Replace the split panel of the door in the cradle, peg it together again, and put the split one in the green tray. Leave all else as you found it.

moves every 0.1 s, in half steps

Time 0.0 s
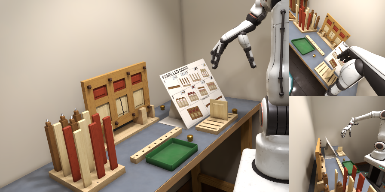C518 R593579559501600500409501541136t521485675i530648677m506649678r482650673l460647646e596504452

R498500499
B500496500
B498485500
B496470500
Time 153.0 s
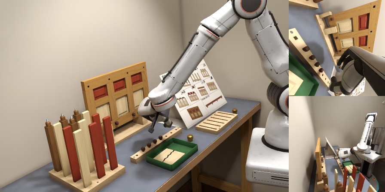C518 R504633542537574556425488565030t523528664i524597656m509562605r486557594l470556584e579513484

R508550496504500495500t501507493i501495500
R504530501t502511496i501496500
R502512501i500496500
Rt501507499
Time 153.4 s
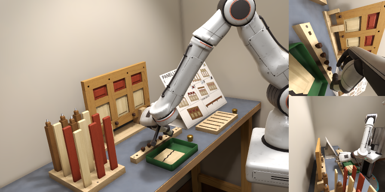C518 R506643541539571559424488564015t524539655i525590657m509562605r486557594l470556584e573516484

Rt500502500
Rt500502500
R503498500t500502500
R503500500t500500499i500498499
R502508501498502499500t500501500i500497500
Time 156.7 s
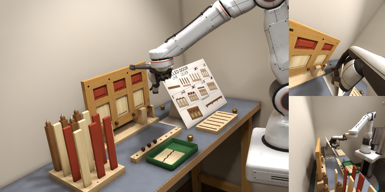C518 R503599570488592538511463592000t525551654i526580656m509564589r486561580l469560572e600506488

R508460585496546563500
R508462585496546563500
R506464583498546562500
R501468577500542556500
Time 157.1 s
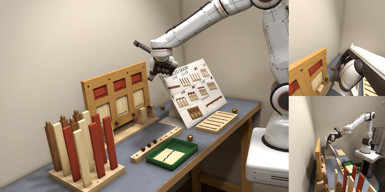C518 R503591586464583543551479583000t525551654i526580656m509564589r486561580l469560572e600506491

R495474572499536547500
R484484556498522532500
R478492538501510516500
R479496524
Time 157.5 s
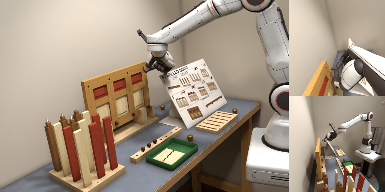C518 R500586601450570551572500570000t525551654i526580656m509564589r486561580l469560572e594508496

R486498512
R494498505
hold
hold
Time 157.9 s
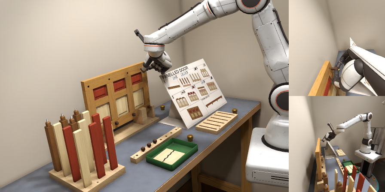C518 R497585604450570552572500569000t525551654i526580656m509564589r486561580l469560572e592509497

hold
R500498500
R500498503
R499500504501498498500
R495500506
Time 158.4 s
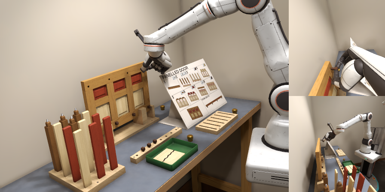C518 R496585604450570552572500570000t525551654i526580656m509564589r486561580l469560572e592509498

R492500507
R492498507
R495498506
R495498506
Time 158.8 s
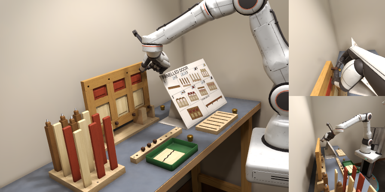C518 R495586606450570552572499570000t525551654i526580656m509564589r486561580l469560572e590510499

R494498505
R494498505
R494498505
R495498506
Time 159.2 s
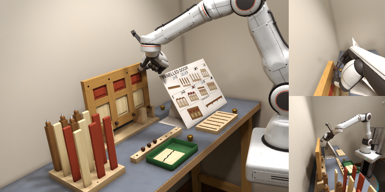C518 R493586607450570552572499570000t525551654i526580656m509564589r486561580l469560572e588511500

R495498506
R494498505
R494498505
R496500505
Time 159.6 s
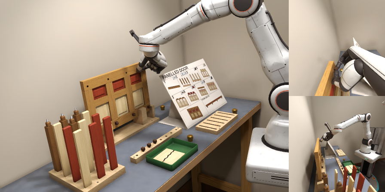C518 R491585609450570552572499570000t525551654i526580656m509564589r486561580l469560572e587511501

R498500503
R503498500
hold
hold
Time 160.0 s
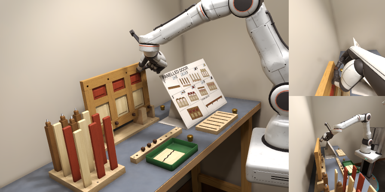C518 R491585609450570552572499570000t524551654i526580656m509564589r486561580l469560572e587511501

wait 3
R501500498t500504499i501495498
R502500497t500501500i500499500
R504500498t500499500i500501500
R505500496t500498500i500501500
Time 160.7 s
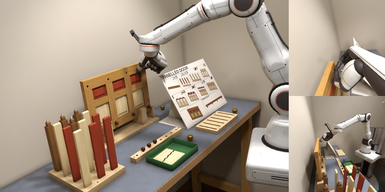C518 R491585608450569552572499570001t524550654i526581657m509564589r486561580l469560572e587511501

R506500495t500498500i500502500
R511500493t500497500i500502500
R516498489t500494501i499507500m500499504r500499502l500499502
R523496487t500495500m500498509r500500505l501497507
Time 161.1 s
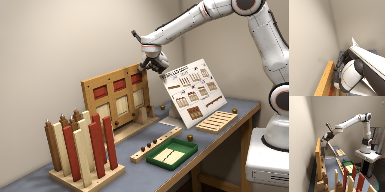C518 R494586607450569552571499570008t524545655i525586657m509563591r486561581l469559573e589510500

R531496486t500498500i499504500m500497511r500498505l500498505
R537498488m500499510r500497509l501498507
R534498501m500500507l501499506
R525498517m500500503r499501505l501499505
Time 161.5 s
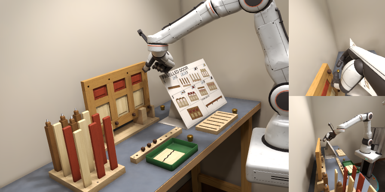C518 R500585606450569552571499570009t524544654i525589657m509561604r486558590l469556582e594508497

R508500522m499501502r500500503
R496500518l501500502
R493500509r500499502
R495498506m500500501
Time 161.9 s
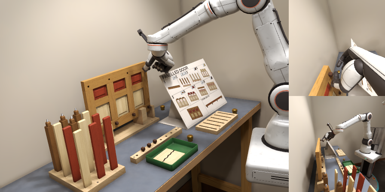C518 R500586609450570552571499570010t524545654i525589657m509562604r486558593l470556585e593509499

hold
R500498500
hold
hold
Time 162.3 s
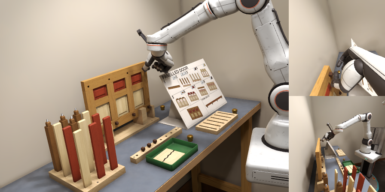C518 R499586609450570552572499570009t524545654i525589657m509561605r486558593l470556585e592509499

R504496498
R508496496
R517496488
R527498475500498497500
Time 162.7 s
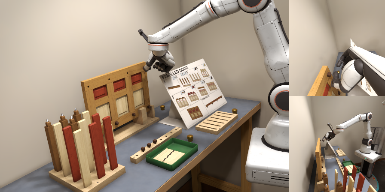C518 R502585608450570552571499570009t524545654i525589657m509561605r486558593l470556585e594508498

R532500452501488483500
R533506432503476467500
R524510417504464452500
R517514409504456440500
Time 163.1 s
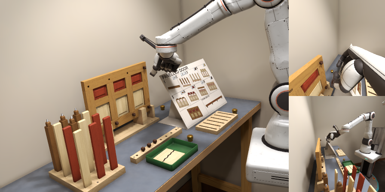C518 R507587595459579546557483581009t524545654i525589657m509561605r486558593l470556585e603506491

R513516406505452435500
R510518406505450435500
R506524408504452437500
R501532407504452437500
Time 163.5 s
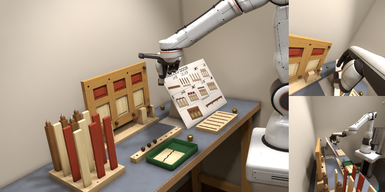C518 R511593571489591539505461592009t524545654i525589657m509561605r486558593l470556585e610504486

R494546409504454440500
R488558415503458444500
R478572417502460446500
R471584419501462447500
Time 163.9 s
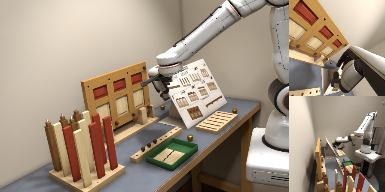C518 R509606553515589543461465585009t524545654i525589657m509561605r486558593l470556585e606505485

R465596425501464453500
R459606425502464456500
R460608431502468458500
R464602439501472463500
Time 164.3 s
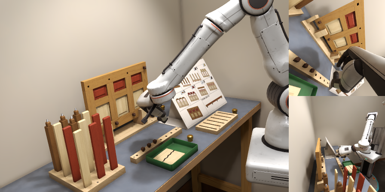C518 R502628538533579552432482571009t524545654i525589657m509561605r486558593l470556585e586510484

R473590456498478473500
R486572476498488486500
R495548491
R500530497497498500500
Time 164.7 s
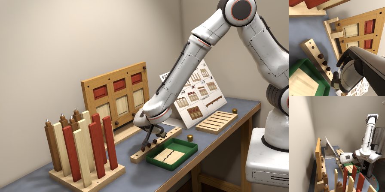C518 R499642533537575555425489566009t524545654i525589657m509561605r486558593l470556585e573516482

hold
R504502501
hold
hold
hold
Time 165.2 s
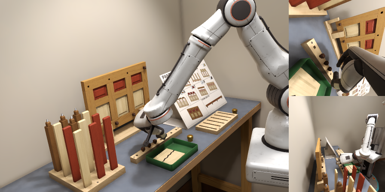C518 R499643533536576554425489565009t524545654i525589657m509561605r486558593l470556585e572516482

hold
R500500503
hold
hold
hold
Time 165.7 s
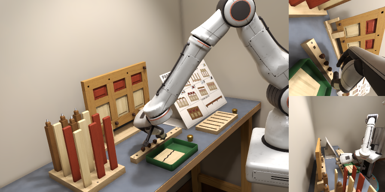C518 R499643533536576554425489565009t524545654i525589657m509561605r486558593l470556585e572517482

R503510500t500501500i500499499
R503520500501500498500t501503499i501496498m500501499r500500499l500500498
R502526501t500501500i500499500m500501500r500499500l500499500
R502526501501502498500t500502499i500497499m500500499r500500499l500500499
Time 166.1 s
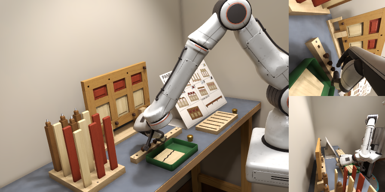C518 R499648533537575554425490565007t525546654i525587656m509562604r486557593l470555584e569519482

R503520502t501505498i501495498m500500496r500500496l501500496
R502512501t500500501i500498501m500500501r500500501l501500500
Rt500502501i500497501l500500502
Rt499502502i500497502
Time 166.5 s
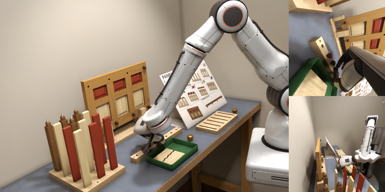C518 R499650533538575554425490566003t525549654i525584657m509561604r486557593l470555584e566520482

R503498500i501495500l500500501
Rt500504500i501495500
Rt500501499i500498499
Rt501503498i500497498m500500498r500500498l501500498
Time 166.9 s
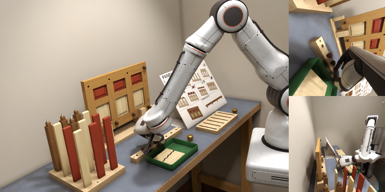C518 R499650533538575554425490566000t524550655i526581657m509562605r486557594l470555585e566520482

Rt501506496i501494496m500500495r500500496l501501496
Rr500500496
R502492501t501507497i501493497m500500495r500500496l501501496
R502484501m500500496r500500496l501501496
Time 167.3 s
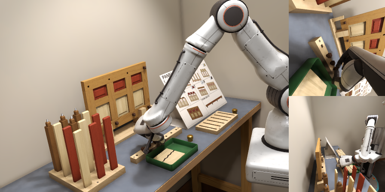C518 R499649533538575554425490566000t524552654i526581656m509562599r486557589l470557580e567520482

R502470501m500500496r500500496
R502458501499500502500m500500496r500501496l500501497
R499448507498506509500m500500496r500501496l500501497
R498442519498514519500m500500496r500501496l500501497
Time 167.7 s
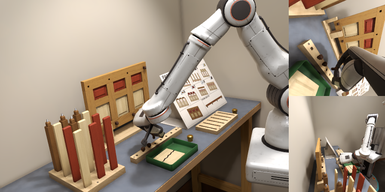C518 R498642534536576553427488567000t524552654i526581657m509562594r486558584l470558576e572516482

R494436533499524534500m500501496r499501496l500501497
R490430545498534549500
R488426554496540558500m500502498r499502498l500501498
R489426557498542562500
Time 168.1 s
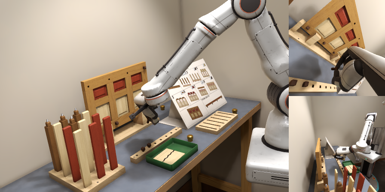C518 R495626544517589543457467584000t524552654i526581657m509564590r486559580l469559573e581512485

R490428558498544562500
R490428558496546563500m500500499r500502499
R490430555496544563500
R488430554499544563500
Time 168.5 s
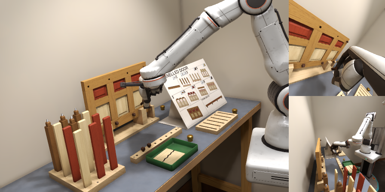C518 R491612555490592539500461592000t524552654i526581657m509564589r486561579l469560572e588509487

R488432554499546563500
R489434553496546563500
R488434554498546564500
R487434553498544562500
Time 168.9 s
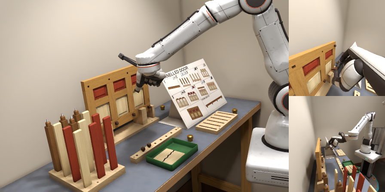C518 R486595568459578547552478582000t524552654i526581657m509564589r486561579l469560572e589509489

R483442548497540556500
R482450546498534549500
R475468542500522533500
R471482533501510516500
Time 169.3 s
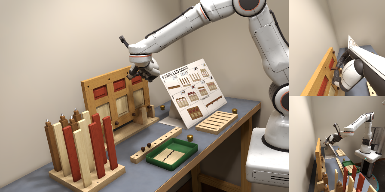C518 R480586578448565556572499569000t524552654i526581657m509564589r486561579l469560572e585510492

R477494523501504506500
R487496513
R496498505
hold
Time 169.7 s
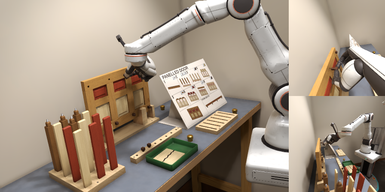C518 R477585581448564556573500568000t524552654i526581657m509564589r486561579l469560572e582512493

hold
hold
hold
hold
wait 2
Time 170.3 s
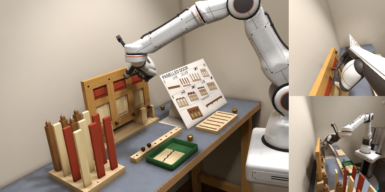C518 R477585581448564556573500568000t524552654i526581657m509564589r486561579l469560572e582512493

R500498503502498497500
R498498503502498494500
R495500506501498496500
R494498508501498498500
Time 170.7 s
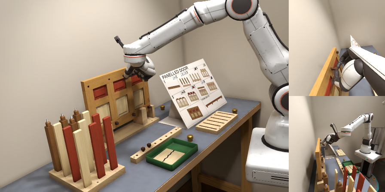C518 R476586582449565556572497569000t524552654i526581657m509564589r486561579l469560572e581513494

R495498509
R495498506
R495498506
R494498508
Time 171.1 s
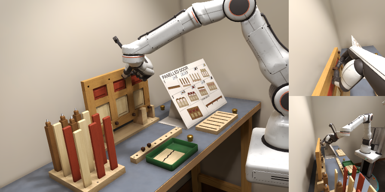C518 R474585583449565556572496570000t524552654i526581657m509564589r486561579l469560572e579514495

R494498508
R495498506
R495498506
R495498506
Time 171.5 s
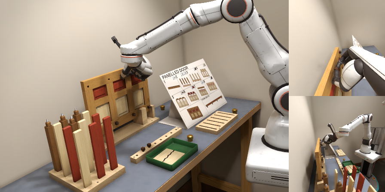C518 R472585585449565556572496569000t524552654i526581657m509564589r486561579l469560572e577515495

R492498507
R494498505t501506499i501493496
R496500505
R503498500
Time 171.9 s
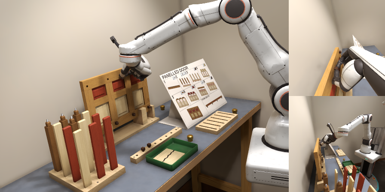C518 R471585586449565556572496569000t524552654i526581656m509564589r486561579l469560572e576515496

hold
hold
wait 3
R503500500t501504499i501494497
R504500498t500501500i500498499
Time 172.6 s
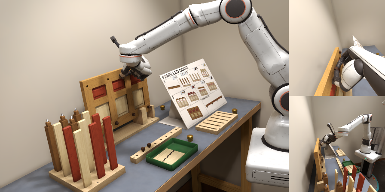C518 R471585586449565556572496570000t524552654i526581657m509564589r486561579l469560572e576515496

R504500498t500499500i500501500
R505500496t500499500i500501500
R508500496t500498500i500502500
R512498494t500497500i500502500
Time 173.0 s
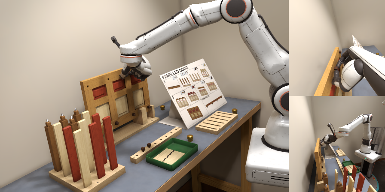C518 R472586585449565556572496570002t524550654i526583657m509564589r486561579l469560572e577515495

R517498491t500494501i499506500m500499503r500499502l500499502
R523496487t500494500m500499508
R531498486t500497500m500497510r500497508l501497507
R537498491m500499510r500498506l501499504
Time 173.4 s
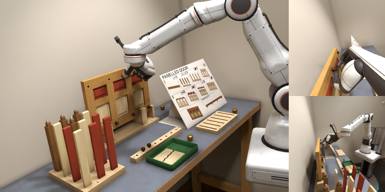C518 R476586583449565556572496570010t524544654i525589657m509562596r486559583l469558575e581513494

R535498504m500500508r500496506l501498507
R525498517m500500503r500498505l501499506
R507500521m500500503
R496498518r500500503
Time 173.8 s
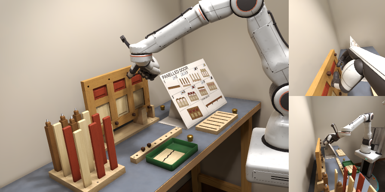C518 R481586585449565556572496570009t524545654i525589657m509561603r486556591l470556583e584511494

R493498512r500501502
R495498506m499501501r500501502l500500501
hold
hold
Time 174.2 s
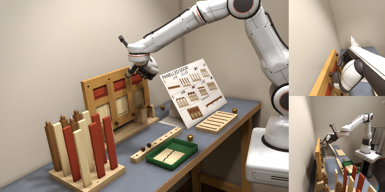C518 R479586587449565556572496570010t524545654i525589657m509562605r486557593l469556585e583512495

R503498500m500500501
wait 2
R504498498
R508496496
R519496485
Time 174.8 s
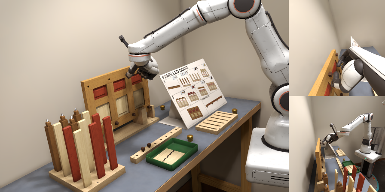C518 R480585586449565556572496570010t524545654i525589657m509561605r486557593l469556585e583512495

R529498472501498496500
R532516456500486480500
R526534444501474463500
R517550432503464447500
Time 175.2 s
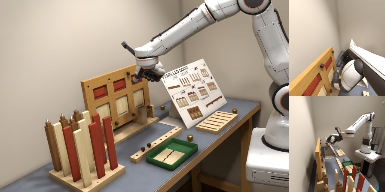C518 R486589577453572552563486577009t524545654i525589657m509561605r486557593l469556585e589509491

R510556429504458440500
R504562427505454435500
R503562428505454435500
R502566426503454434500
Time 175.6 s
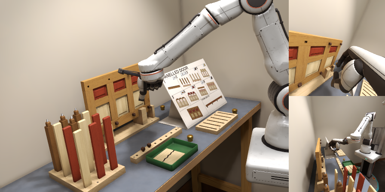C518 R488605559481588542515460590009t524545654i525589657m509561605r486557593l469556585e589509488

R502566426502454436500
R504566427504456437500
R503566424502456436500
R503568424502456436500
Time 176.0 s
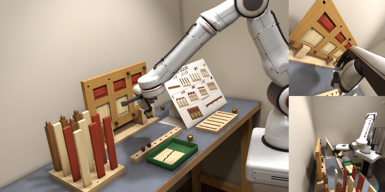C518 R490618544507590543470461587010t524545654i525589657m509561605r486557593l469556585e583511485

R503568424502454436500
R505570425502456438500
R505566435502462446500
R504564455500474462500
